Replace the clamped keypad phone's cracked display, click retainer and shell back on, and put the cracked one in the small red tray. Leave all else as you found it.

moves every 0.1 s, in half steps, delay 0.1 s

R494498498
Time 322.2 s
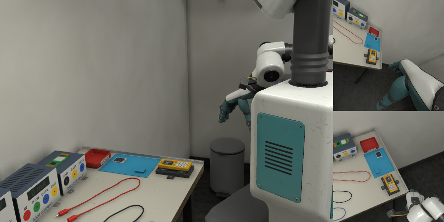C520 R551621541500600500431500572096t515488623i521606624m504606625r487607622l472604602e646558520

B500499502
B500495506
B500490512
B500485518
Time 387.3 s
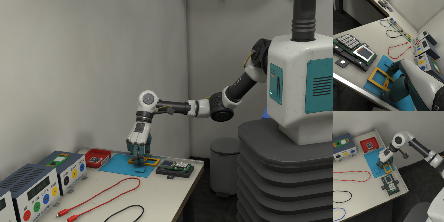C520 R471669579500600500466500406044t515517624i524576626m506576625r490540566l479539560e549635620

Rt504538487i498480495m499481494r500500497l501501497
Rt503533490i499481496m499482495r500500497l501500497
Rt502527493i499485497m500486496
Rt501519496i499489498m500490498r500500497l500500498
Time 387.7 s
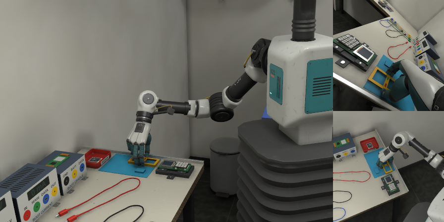C520 R471669579500600500466500406042t515519624i523576625m506576625r490540562l479540556e549635620

R503494497t500512498i499493499m500493499l500500498
R503490497t500509498i500494499m500495499r500501497l500500498
R503478499t500507499i500496499m500496499l500501498
R503464497t500506499
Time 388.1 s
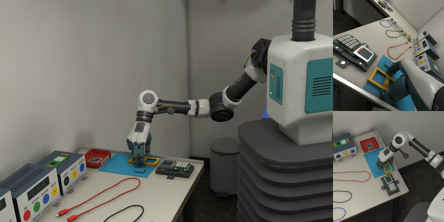C520 R471669579500600500466500406043t515518624i524576625m506576625r491540559l479539553e549635620

R513454490t501510499i499495500m500495499r499502499
R530454480t501516497i499493499m500493498l500501500
R550464469t502522495i499490498m499490497
R570480458t502521496i499490498r500501499l500501499
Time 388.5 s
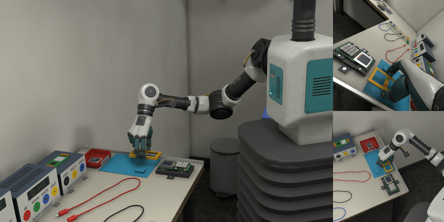C520 R475660576500600500466500406043t515517624i523576625m507576625r490542557l478541552e551633624

R581492452500502500500
R587496448
R582498450t501519497
R565502458
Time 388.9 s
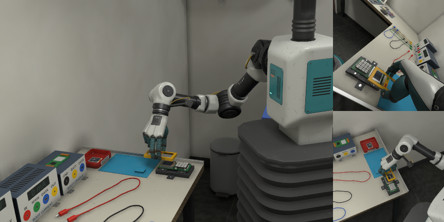C520 R491658566499600501465500406043t515518624i523576625m506575625r490543556l478542551e561635627

R547508470i500491499m500491498
R525508482t501518497m500492498
R510506491t501517497i500492499
R504502495498500499500t501516497m500492498
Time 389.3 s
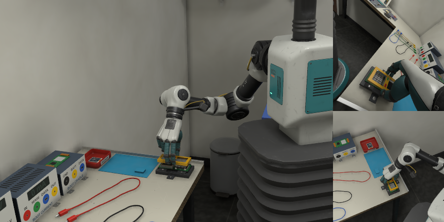C520 R500660561500600501466500406043t515518625i524576625m506575625r490543556l478542551e565637626

Rt500514497i499493499m500493498
Rt500513498
Ri499494499m500494499
Rt501516497i500493499m500493498
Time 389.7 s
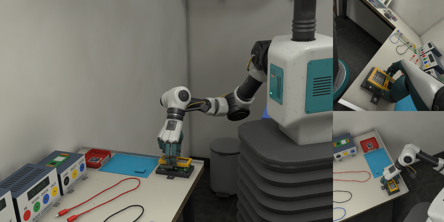C520 R500661561500600500465500406043t515517624i523576625m506575625r490543556l478542551e565637626

Rt501517497i500492499m500492498
hold
Ri499492499
hold
Rt501516497
R499496497
Rt502515498i499493499
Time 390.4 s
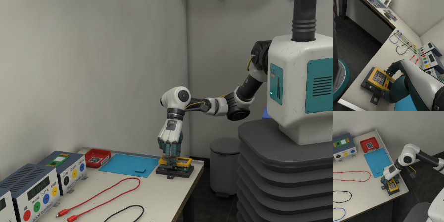C520 R500661561500600500466500406043t515517624i524575625m507576625r490543556l478542551e565637626

R499498497
Rm499493499
hold
hold
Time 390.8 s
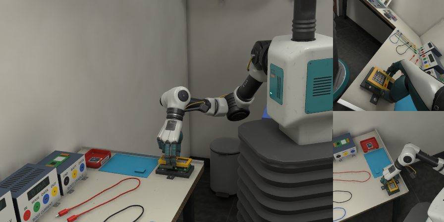C520 R500661561500600500466500406043t516517625i523576625m506575625r490543556l478542551e565638626

R501500498
R500504496t500513498i500494499m500494498
R500510496
R500514496t500512498
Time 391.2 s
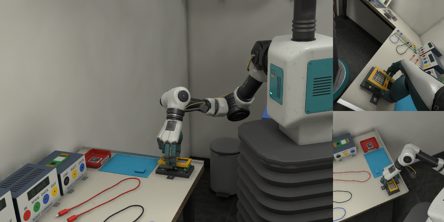C520 R500661560500600500465500406043t516517625i523576625m506575626r490543556l478542551e565638626

R502510496t500513498
R501506498t501514497
Rt501515497i499493499m500493498
hold
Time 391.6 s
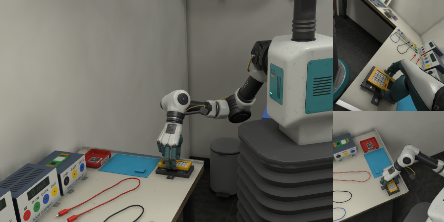C520 R500664560500600500466500406043t515517624i524576625m506576625r490543556l478542551e566639625

Rt501517497i499492499m500492498
Rt501519497i499491499m500491498
hold
hold
Rt501509499i500495499m500495499
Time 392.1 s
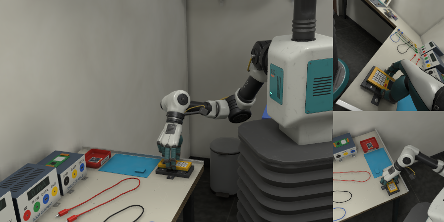C520 R500664560500600500466500406043t515518624i523576626m507576625r490543556l478542551e566639625

Rt500500499i500500499m500499500
Rt500498500i500502500m500502500
Rt500497500i500504500m500504500
Rm500503500
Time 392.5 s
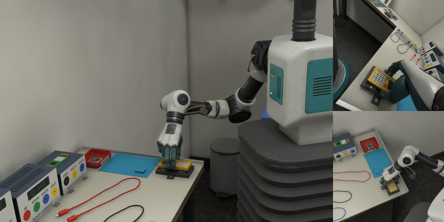C520 R500664560500600500466500406048t515515624i524578625m507578625r490543556l478542551e566639625

hold
R501496498r500499502l500499501
R503490499r500498506l501498505
R503486499r500499505l500499504
R500484500t500501500r500499503l500499503
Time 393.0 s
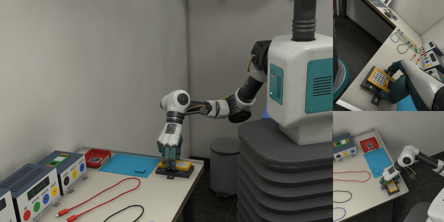C520 R500663560500600500466500406051t515514624i524580625m507579625r490542559l478541553e566639625

R500486500t500512500i500488500m500488500r500499505l500499505
R501488498
Rt500501500i500498500m500499500
Rt501514497i499494499m499494498r500501500l501500500
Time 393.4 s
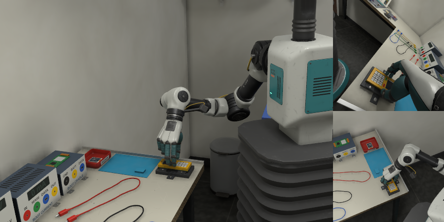C520 R500661561500600500466500406031t515523625i524570625m507569626r490540565l478539559e565638626

Rt500503500i500497500m500498500r500500501l501500500
Rt501515496i499490498m500490497r500500499l500500499
R501500498t503529489i498483495m499484494r500500497l500500498
R501504498t499497501i500501501m500501501r499500500l500500501
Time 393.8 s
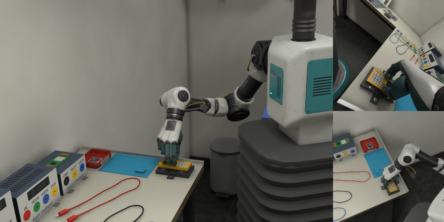C520 R500661561500600500466500406017t516533622i523564624m506564624r490540565l479539559e565638626

R501508498i501506502r500500501l500500501
R503510499t498481506
R502512501i501506501
R501520503t500491502i501506501m500503501
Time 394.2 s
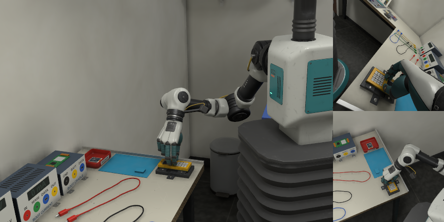C520 R500662560499600499466499406016t515533623i523563625m506565625r490540566l478539560e566638626

R501524503t500490502i501506501m500504501
R501524503t500489502i501507502
R501526503t501488502i501507502m500504501
Rt501487502i502508502
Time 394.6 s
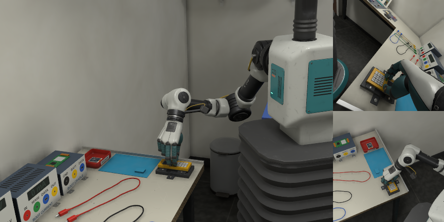C520 R500662560499600498466498406018t515531623i523563624m506567625r490540566l478539560e566638626

Rt501486502i502509502
Rt501485503i502510503
Rt501484503i502511503
R502522505t501481503i502515503m501506502
R501516503t501480503i501513502
R501504503t501479503i501514502m501506502
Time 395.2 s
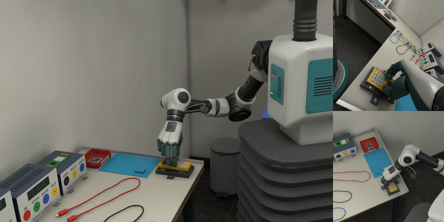C520 R500662560499600499466499406025t515528624i524568625m507569625r490540566l478539560e566638626

R500488500504500502500t501480502m500505501
R501468498504500506500t500486499i500511499m500516500
R504454495507500514500t500495499i499508499m500516499
R506452496510500524500t499499499i499505499m500510499
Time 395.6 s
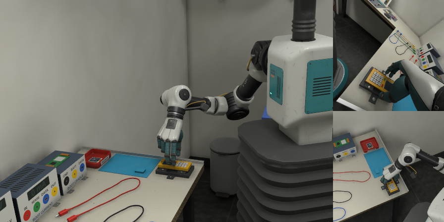C520 R500658561497600501466500406058t516508625i525582626m507580626r490540566l478539560e565637627

R507460494509500530500t499502499m499502499
R506466496512500533500m499498500
R506468496514500534500t500501500
R504468495512500533500m500499500
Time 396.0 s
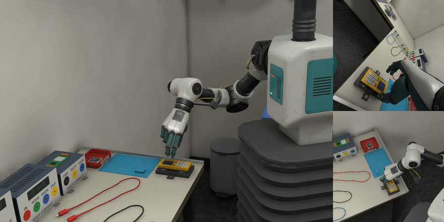C520 R500649561472595511465500406061t515509624i524585626m506585625r490540566l478539560e565630634

R504468495511500535500
R507470494512500533500
R507472494512500533500
R504476495510500528500
